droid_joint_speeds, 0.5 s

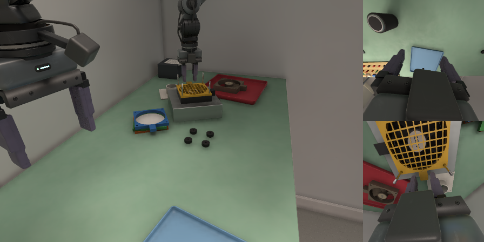R joints 81 47 -121 95 -53 -9 4, 438 -304 115, 0 0 -100, 73 68 0, 35. L joints -59 87 42 139 -80 -14 135, 251 390 269, 0 0 -100, 0 -100 0, 94. Torso joints 745. Base. Camera -56 527 453, 47 -73 -50, -84 -54 -2

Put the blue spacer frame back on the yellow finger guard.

[0.45, -0.16, -0.10, 0.40, -0.22, 0.12, -1.18, 0.62, 0.01, -0.01, 0.01, 0.01, -0.02, 0.01, 0.00, 0.00, -0.003, 0.000, 0.000, 0.000]
